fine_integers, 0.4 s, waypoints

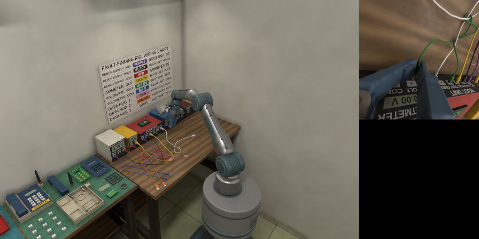R 659 -203 54, 0 35 -94, 2 94 35, 8. Base. Camera -455 1008 1087, 56 -66 -51, -77 -64 -1
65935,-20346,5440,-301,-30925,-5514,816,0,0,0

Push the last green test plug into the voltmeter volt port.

66708,-20252,5493,-271,-31034,-5533,771,4,-2,-1
